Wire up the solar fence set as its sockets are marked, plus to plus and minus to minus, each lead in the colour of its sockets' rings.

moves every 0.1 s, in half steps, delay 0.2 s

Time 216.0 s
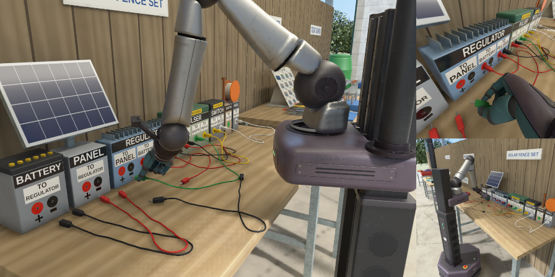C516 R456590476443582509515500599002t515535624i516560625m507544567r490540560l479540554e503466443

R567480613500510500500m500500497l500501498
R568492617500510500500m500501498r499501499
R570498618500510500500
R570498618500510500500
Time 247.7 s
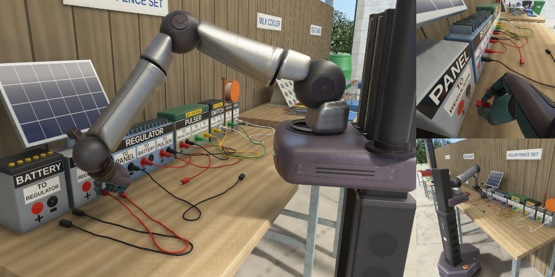C516 R432594456453582533557501582002t516535624i516559625m507544566r491540558l479540553e489490453

Rt501509497m500501498r500501499l500501499
hold
R502492493498496501500
R501482476500490500500r500502499l500501500
R496476470500488500500
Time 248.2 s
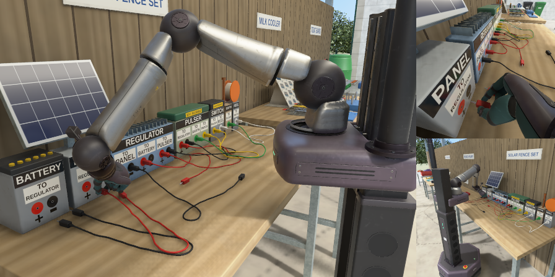C516 R432594456453582533557500582002t516535624i516559625m507545564r490541557l479541551e490490453

R491482479
R489490493
hold
hold
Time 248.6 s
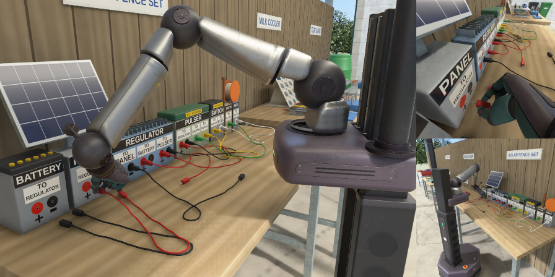C516 R432591452451582530553500585002t516535624i516559625m507545563r490543556l478542551e490488451

hold
hold
R494498505498502497500
R486498508496504495500
R483498511496506495500
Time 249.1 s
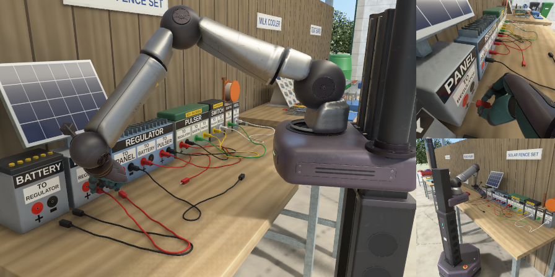C516 R430591452451582530552500585002t516535624i516559625m507545563r490543556l478542551e490488451

R485498510
R489498509
R492498506
R497498505
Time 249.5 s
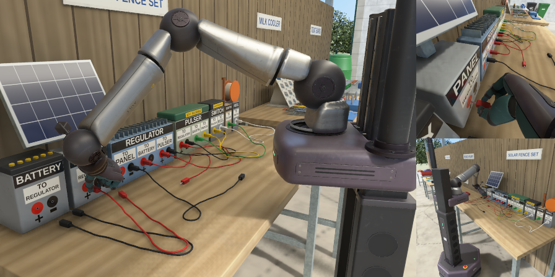C516 R428591453454584530554500584002t516535624i516559625m507545563r490543556l478542551e490490452

R498498504
hold
Rt502511497i502489496
Rt502513496i502487495
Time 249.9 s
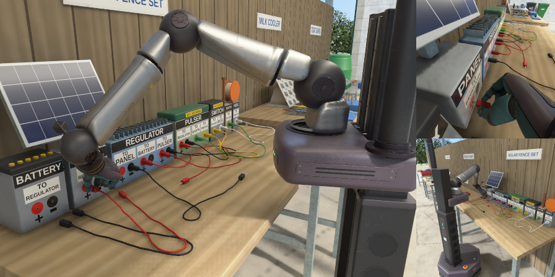C516 R427591454454584530555500584002t515535624i516559625m507545563r490543556l478542551e489490452

Rt503515495i503485494
R498498504t504522492i504479491
R494498505t504527489i505474488
R488498507
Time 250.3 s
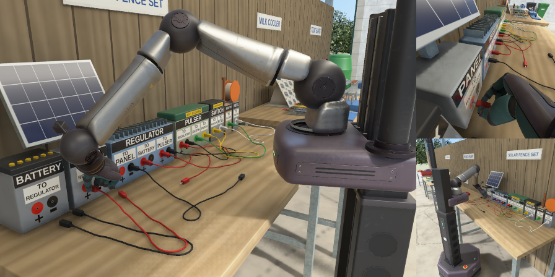C516 R426591454454584530555500584002t515535624i516558625m507545563r490543556l478542551e489490452

R485498510
R483498511t505527488
R483498511
R479496512
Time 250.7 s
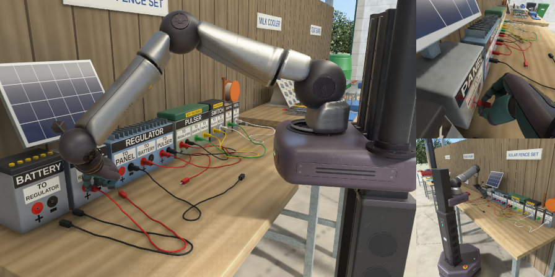C516 R425591454454584530555500584001t515536624i516558625m507545563r490543556l478542551e489491452

R477496513t507525489
R479498512
Rt506525489
hold
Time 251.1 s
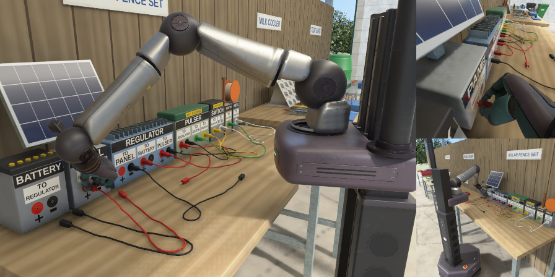C516 R424590455455584530555500584000t512538623i516560626m507545563r490543556l478542551e489492452

hold
hold
hold
R492500506t505512496i503485495
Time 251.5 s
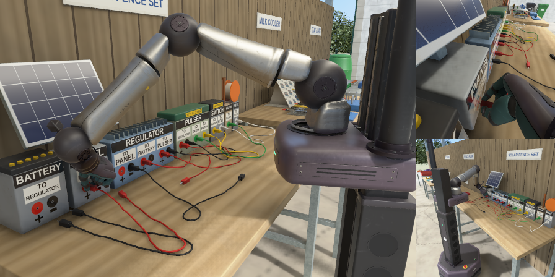C516 R423590455455584530555500584000t509538623i515560626m507545563r490543556l478542551e489492452

R494500505t501500500i500499500
R498500504t501498500i500502500
R506500501t500496500i499503499
R522500493501496502500t502494500i500505499m500500502r500499502l500499501
R540502483502492503500t505493501m500500504r500497503l501498505
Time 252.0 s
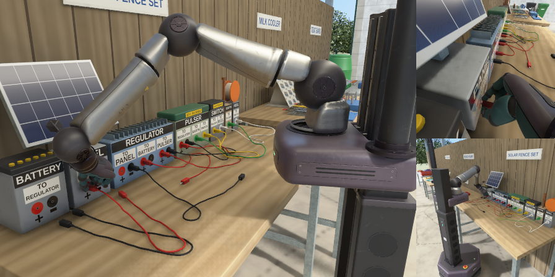C516 R422590456454584530555500584002t508537623i515562626m507545563r490543556l478542551e489492452

R553502476502490506500i500501500m500499504r500498506l500499503
R554502475502490506500t504497501m499499507r500499504l501498503
R539502482m499500504l501498503
Rm500501504r500500502
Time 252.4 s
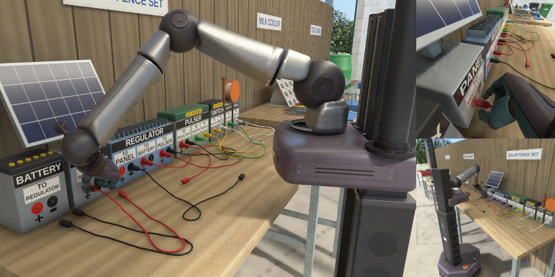C516 R426591454453583529553500585010t512530623i515567625m507545566r490541559l478540554e490489452

Rm500500502r500500502
Rm500500502r500500502l500500502
Rm500500502r500500502
Rm500500502r500500502
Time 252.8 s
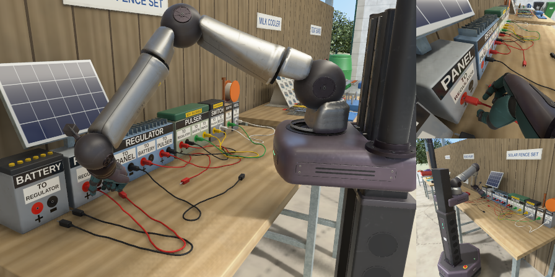C516 R431591451450582528549500587012t515528624i515566625m506544572r490540563l479538557e491487451

Rt500504500i500496500r500500502l500501501
R500498503
R498498504t500504500i500496500
Rt500503500i500495500
Rt500503500
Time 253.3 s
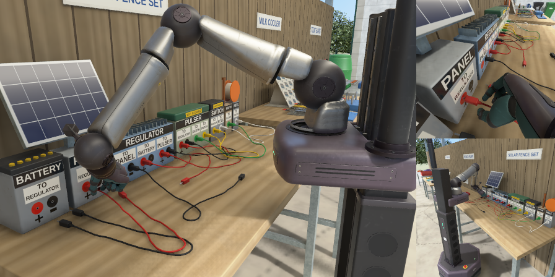C516 R431591451450582528550500587007t515531624i515563625m506544574r490540566l479539559e490487451

Rt500503500i500495500
R501498502t500503500i500495500
R500498503t500503500i501495500
R495498504t500504501i501494500
